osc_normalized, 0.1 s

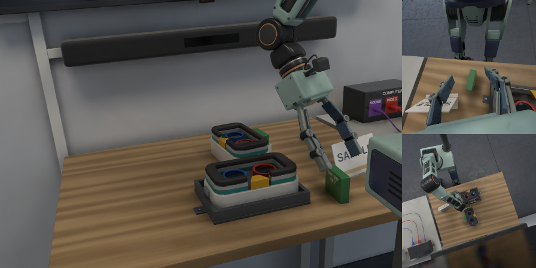R 322 74 94, -52 -26 -81, -44 90 -1, 88. Camera -322 452 409, 93 -15 -34, -18 -98 -7

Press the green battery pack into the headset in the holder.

[0.007, 0.001, 0.002, 0.001, 0.001, 0.178, -0.28]
